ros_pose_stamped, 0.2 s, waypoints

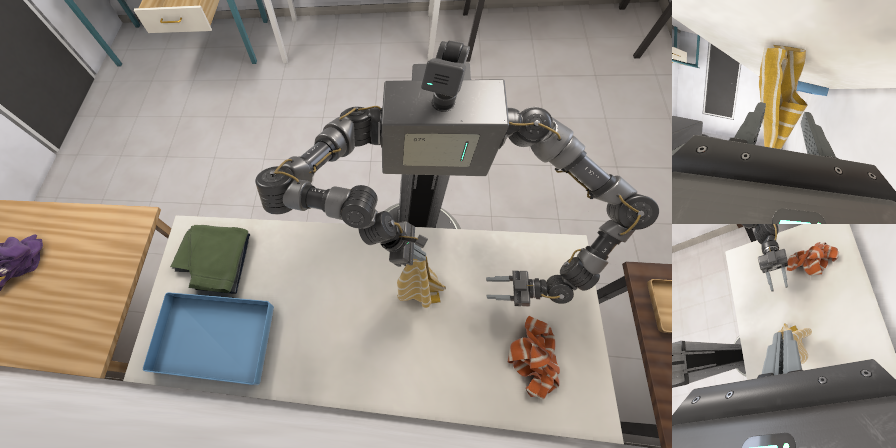R 472 -46 1235, 1 58 -82, 100 -4 -1, 2. L 466 212 939, -3 -95 -30, 100 -3 0, 51. Base. Camera 859 -123 2270, -41 -16 -90, -11 99 -12
right_pose: {position: {x: 0.4723, y: -0.0463, z: 1.2353}, orientation: {x: -0.687, y: -0.660, z: -0.215, w: 0.214}}
right_gripper: {position: 0.0023}
left_pose: {position: {x: 0.4659, y: 0.2116, z: 0.9389}, orientation: {x: 0.578, y: 0.560, z: -0.425, w: 0.414}}
left_gripper: {position: 0.0507}
base: {forward: 0.0000, left: 0.0000, turn_left: 0.000}

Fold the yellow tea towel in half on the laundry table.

right_pose: {position: {x: 0.4665, y: -0.0542, z: 1.2581}, orientation: {x: -0.683, y: -0.665, z: -0.215, w: 0.213}}
right_gripper: {position: 0.0031}
left_pose: {position: {x: 0.4710, y: 0.2058, z: 0.9422}, orientation: {x: 0.567, y: 0.553, z: -0.435, w: 0.428}}
base: {forward: 0.0002, left: 0.0000, turn_left: 0.000}
